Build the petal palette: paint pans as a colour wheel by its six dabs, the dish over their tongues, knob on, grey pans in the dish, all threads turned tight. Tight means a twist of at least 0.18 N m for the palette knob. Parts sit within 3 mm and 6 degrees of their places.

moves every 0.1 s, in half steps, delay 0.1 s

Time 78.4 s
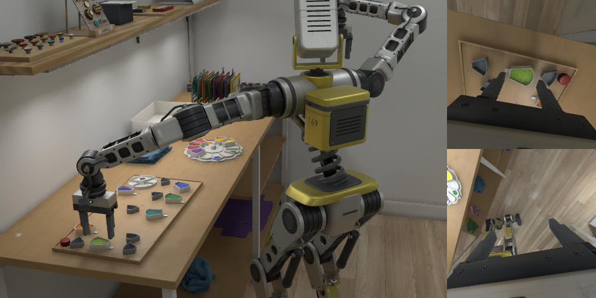C521 R606617775500600500589500546110e665574735 L408696584500600500404500529066e476616588

hold
L500514498
L500528498
L498530500
L498524500
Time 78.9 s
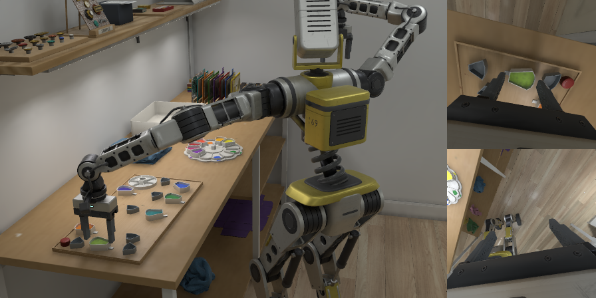C521 R606617775500600500589500546110e665574735 L408701584500600500404500529066e475618589

L500514500
L500506500500502500485
L500502500
L500500500500500500500
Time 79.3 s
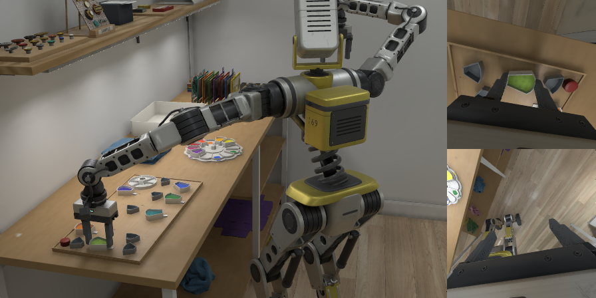C521 R606617775500600500589500546110e665574735 L408702584500600500404500529055e474619589

hold
L500498500500500500495
L500480500
L502458502
L513444519500508500500
L523442542500518500500
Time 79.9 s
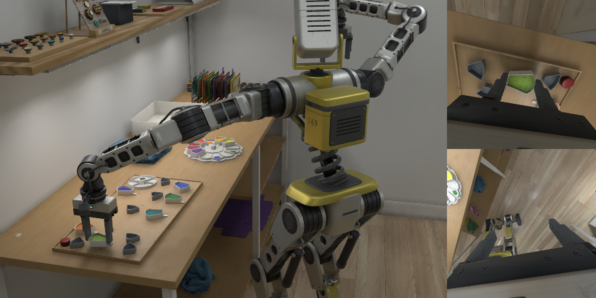C521 R606617775500600500589500546110e665574735 L408696584500600500405500530055e477615587

L539458573500528500500
L551478598500534498500
L556492610500536498500
L558498612502538500500
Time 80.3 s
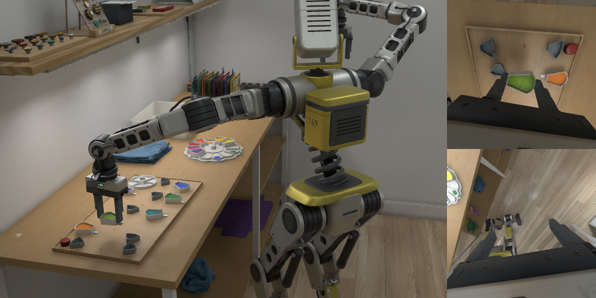C521 R606617775500600500589500546110e665574735 L417689602500600499414500550055e483607585

L558500612502542500500e504496498
L558500612500544498500
L558502612500544498500
L560502611500546498500
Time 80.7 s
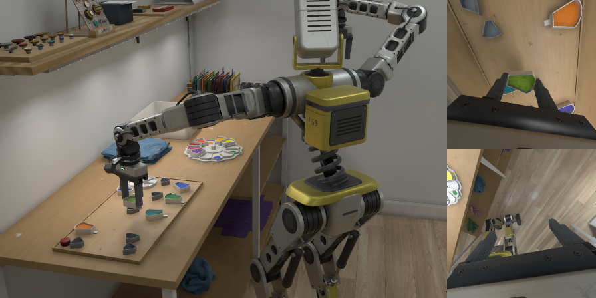C521 R606617775500600500589500546110e665574735 L428688624500600500431500572055e483606585

L558500612502548500500
L558500612502548500500e456520529
L558500610500550498500e447528536
L558500610500550498500
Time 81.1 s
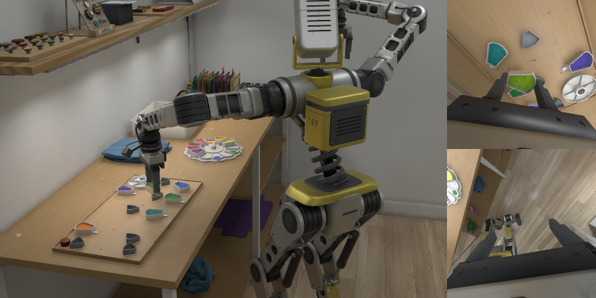C521 R606617775500600500589500546110e665574735 L441689648500600500460500592055e475608590

L558502610500550500500
L558500612502552500500
L558500612500552500500
L558500610500552500500
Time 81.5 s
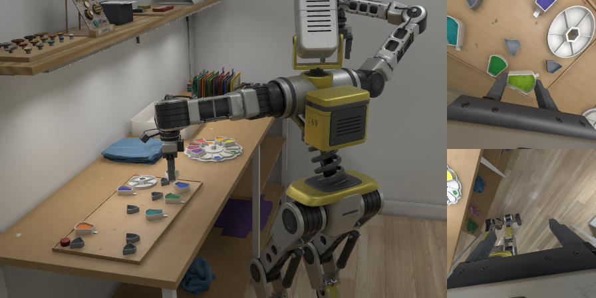C521 R606617775500600500589500546110e665574735 L455689676500600500504500600055e457617609

L556500610500550500500
L556500610502550498500
L558500612502550498500e471538628
L558500612500550500500
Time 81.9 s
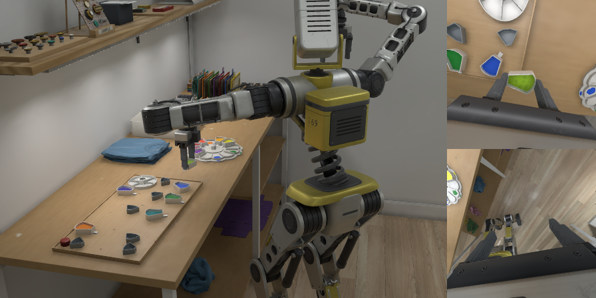C521 R606617775500600500589500546110e665574735 L466689697500600500537500593055e449626628

L558500612500550502500
L560500611502548500500
L560500611502546500500
L558500612500546500500
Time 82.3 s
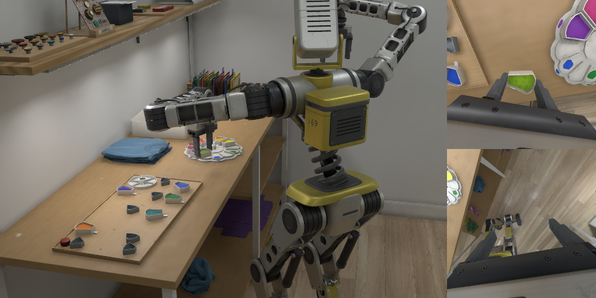C521 R606617775500600500589500546110e665574735 L480689725500600500572500570055e449633664

L558500612500544500500
L558500610502540498500e552498612
L560498611502538498500
L558500610502538500500
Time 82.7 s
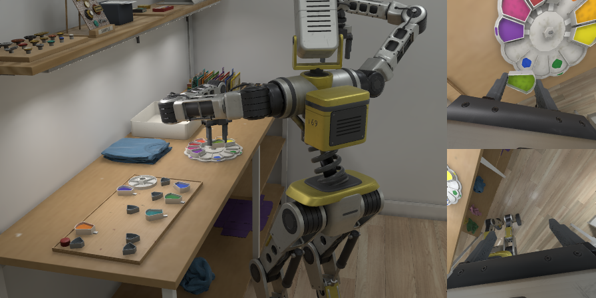C521 R606617775500600500589500546110e665574735 L493689750500600499590500543055e460634690

L553504602502534500500
L546508587502526500500
L532516560502518500500
L518520535502510500500
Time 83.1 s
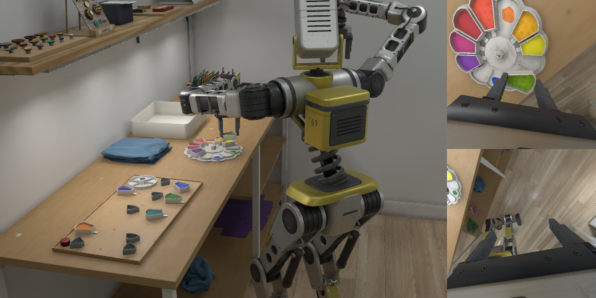C521 R606617775500600500589500546110e665574735 L504690770500600499598500521055e475634706

L505516514502504500500
L500508504
hold
hold
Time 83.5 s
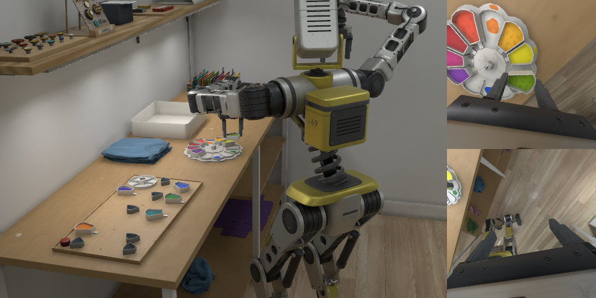C521 R606617775500600500589500546110e665574735 L505693773500600500598500518055e477635707

hold
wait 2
L500514500
L500530502500498500500
L502534502
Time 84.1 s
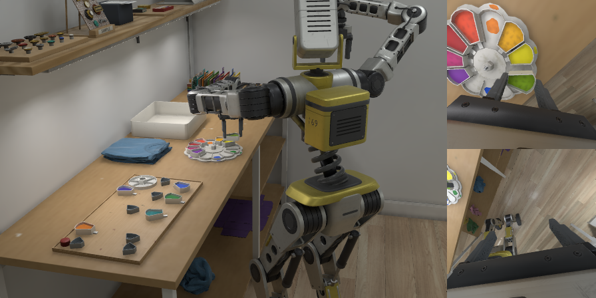C521 R606617775500600500589500546110e665574735 L505695773500600500598500519055e478637707

L500528500
L500522500
L500518500
L502512500
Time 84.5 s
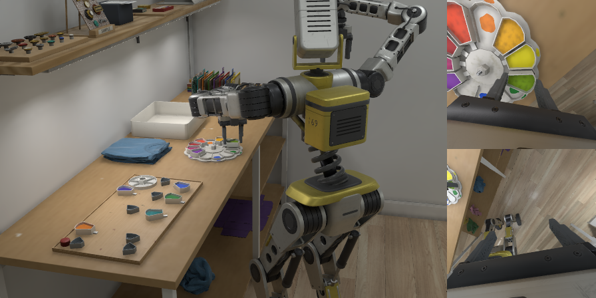C521 R606617775500600500589500546110e665574735 L505701773500600500598500519055e479639707

L500510500
L502508498
hold
L502502500
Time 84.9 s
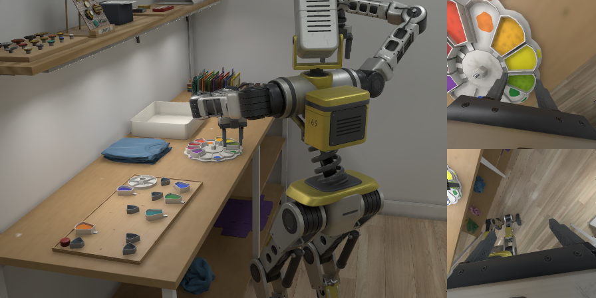C521 R606617775500600500589500546110e665574735 L505703773500600500598500519055e479640707

hold
hold
L502500498500500498510
L502500498500500498508
L500500500500500500500
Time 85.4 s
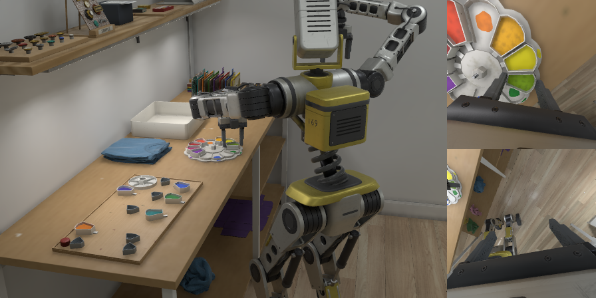C521 R606617775500600500589500546110e665574735 L506703773500600500598499519063e479640706

hold
L498496500
L498478498500498500500
L495460492500494500500e484476497
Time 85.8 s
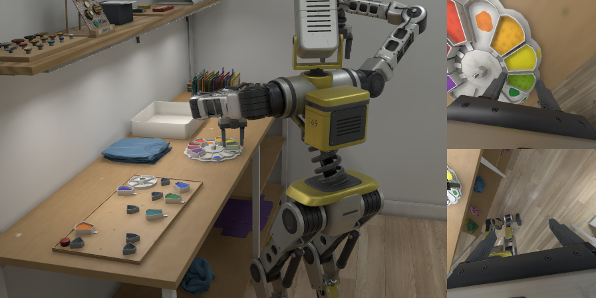C521 R606617775500600500589500546110e665574735 L505701773500600500598500520063e478639706

L478456466500486500500e458476475
L458464437500478500460e433484449
L444478414500468500460
L437490401500464500471
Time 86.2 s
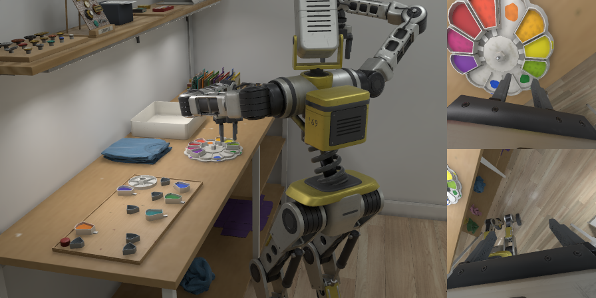C521 R606617775500600500589500546110e665574735 L498693761500600501594500535023e466636696

L433498397498460498500
L433500395498456498500
L433502395498454500500
L433500397498454500500
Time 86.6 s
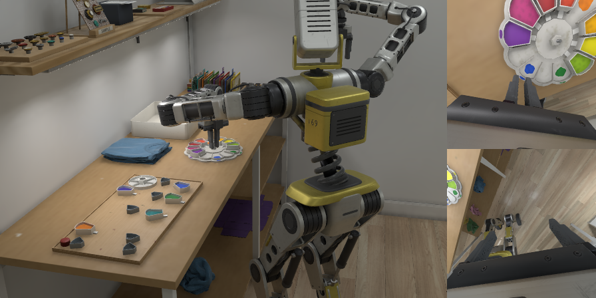C521 R606617775500600500589500546110e665574735 L485693741500600501580499560013e454636679

L433500397498452500500e466480385
L435502395498452500500
L435502397500450500500
L433500397500448500500
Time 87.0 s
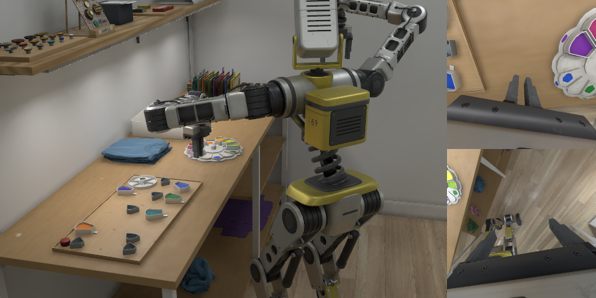C521 R606617775500600500589500546110e665574735 L469693715500600501549499587013e447631647

L433500397498448500500
L435500397498448500500
L433500397500448500500
L433500397500446500500
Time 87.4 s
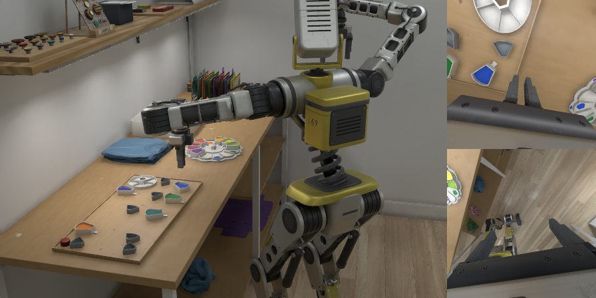C521 R606617775500600500589500546110e665574735 L454693693500600501511499599013e451623622

L435500397500446500500
L433500397498448500500
L433500397498448500500e545468431
L433500399500448500500e544476441
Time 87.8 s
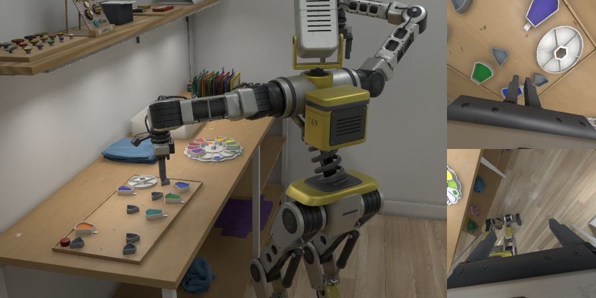C521 R606617775500600500589500546110e665574735 L442693673500600500476500597013e457616608

L435500399500450500500
L435500397500450500500
L433502397500452500500
L433500397498454500500
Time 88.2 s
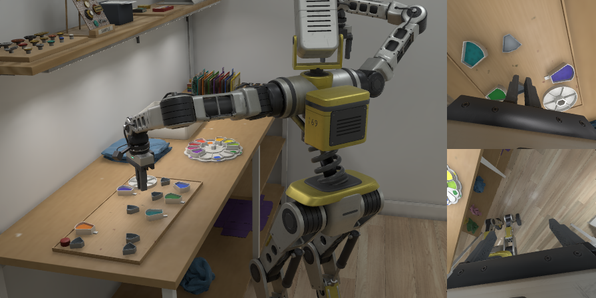C521 R606617775500600500589500546110e665574735 L428693650500600501441500580013e467611597

L433500397498454500500e517500483
L435500397500456500500
L435502397500460500500
L435504399498462502500
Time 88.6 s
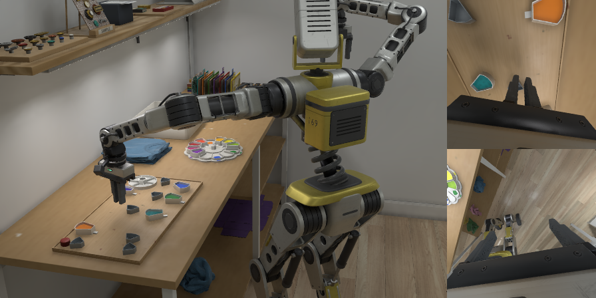C521 R606617775500600500589500546110e665574735 L411693624501600501415500553013e470610593

L440506410498466502500
L448508420500472500500
L462510441500482500500
L475508462498488502500
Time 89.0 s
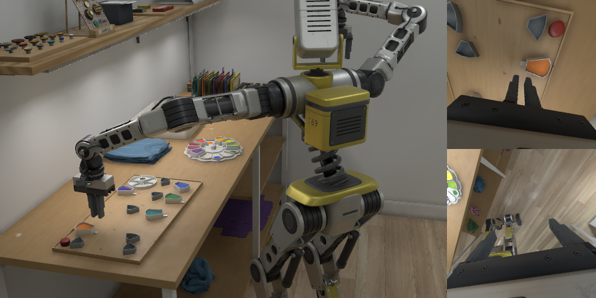C521 R606617775500600500589500546110e665574735 L401695607501600501406500534013e467613597

L487504479
L495502492
L498502500500500500500
hold
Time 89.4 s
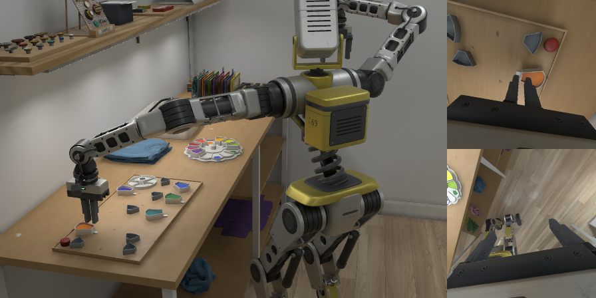C521 R606617775500600500589500546110e665574735 L399695604500600500405500531013e466614598

L500500500
hold
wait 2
L500512500500498500500
L500524500500496500500
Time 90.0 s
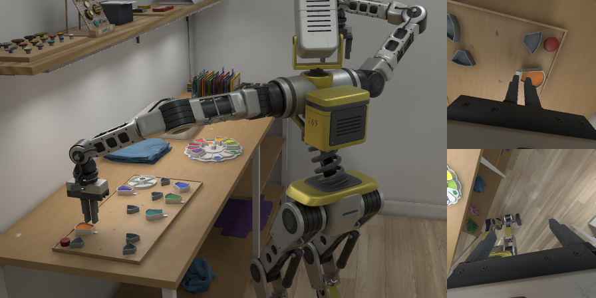C521 R606617775500600500589500546110e665574735 L399696604500600500405500531013e465614598

L500528500
L500524500
L500514500
L500504502500500500487
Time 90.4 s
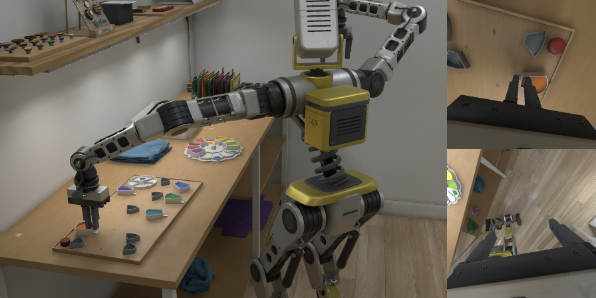C521 R606617775500600500589500546110e665574735 L399701604500600500405500530013e464615599

hold
L500500500
hold
L500496500
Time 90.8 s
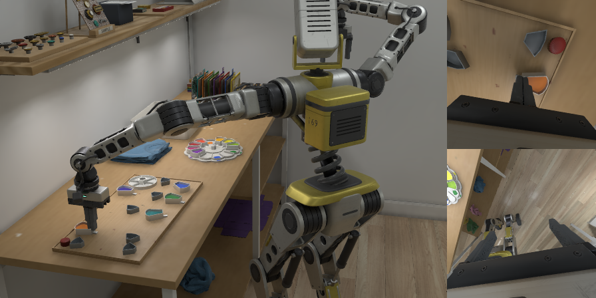C521 R606617775500600500589500546110e665574735 L399701604500600500405500530000e464616599

L500480500
L500458500
L504436506500504500500
L509424519500508500500
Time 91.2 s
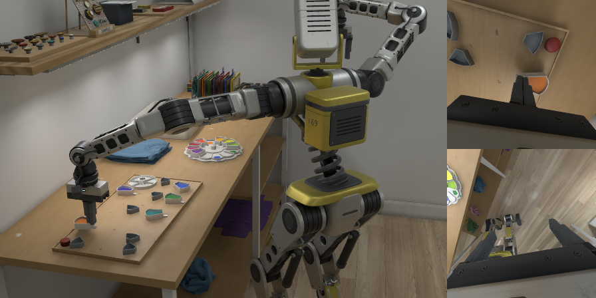C521 R606617775500600500589500546110e665574735 L399693605500600500405500531000e466613597

L523426546500510500500
L537436575500514500500e528480478
L547460598500516500500
L550486608500516500500
